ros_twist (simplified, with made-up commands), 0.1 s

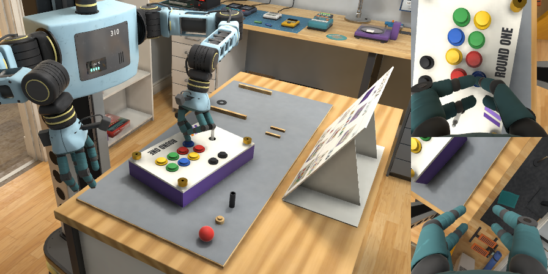R 452 -345 150, 14 14 -98, 71 -70 0, 44, tips 18 -30 131, 19 30 131, -19 30 131, -19 -30 131. L 446 3 88, 3 -30 -95, -100 -10 -1, 0, tips 2 -3 132, 19 -13 106, -19 -12 105, -19 13 106. Base. Camera 1082 -742 679, -52 68 -52, 78 63 3

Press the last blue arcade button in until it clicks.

right_twist: {linear: {x: 0.006, y: 0.002, z: -0.002}, angular: {x: 0.00, y: 0.00, z: 0.00}}
right_gripper: {position: 0.044}
right_thumb: {thumb_x: 0.000, thumb_y: 0.000, thumb_z: 0.000}
right_index: {index_x: 0.000, index_y: 0.000, index_z: 0.000}
right_middle: {middle_x: 0.000, middle_y: 0.000, middle_z: 0.000}
right_ring: {ring_x: 0.000, ring_y: 0.000, ring_z: 0.000}
left_twist: {linear: {x: 0.012, y: 0.006, z: 0.010}, angular: {x: 0.00, y: 0.00, z: 0.00}}
left_gripper: {position: 0.000}
left_thumb: {thumb_x: -0.009, thumb_y: 0.015, thumb_z: 0.003}
left_index: {index_x: 0.000, index_y: 0.000, index_z: 0.000}
left_middle: {middle_x: 0.000, middle_y: 0.000, middle_z: 0.000}
left_ring: {ring_x: 0.000, ring_y: 0.000, ring_z: 0.000}
cmd_vel: {linear: {x: 0.000, y: 0.000}, angular: {z: 0.00}}
